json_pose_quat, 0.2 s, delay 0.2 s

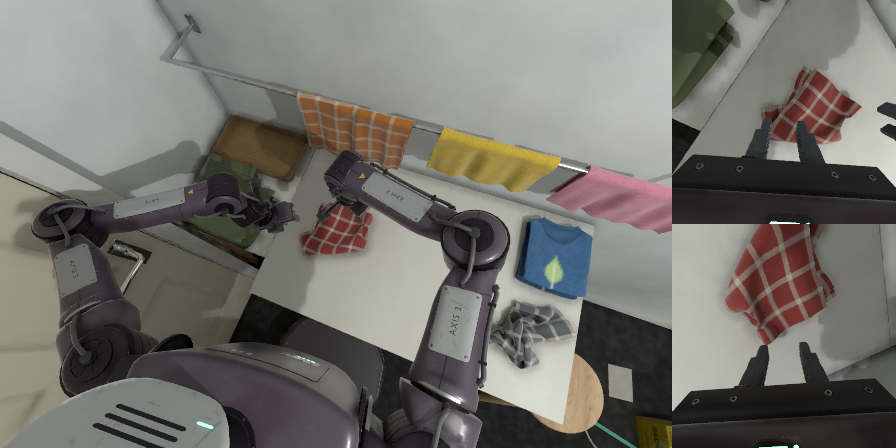R 542 -16 148, 16 2 -99, 51 85 10, 39. L 458 154 152, 26 -20 -94, 38 -88 29, 31. Base. Camera 218 -125 988, 29 16 -94, 24 -97 -9
{"right": {"position": [0.542, -0.016, 0.148], "rotation": [0.074, 0.268, 0.960, 0.030], "gripper": 0.039}, "left": {"position": [0.458, 0.154, 0.152], "rotation": [0.127, 0.964, 0.210, 0.107], "gripper": 0.031}, "base": [0.000, 0.000, 0.000]}

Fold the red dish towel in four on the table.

{"right": {"position": [0.557, 0.012, 0.152], "rotation": [0.095, 0.202, 0.975, 0.012]}, "left": {"position": [0.454, 0.155, 0.155], "rotation": [0.084, 0.988, 0.077, 0.108]}}
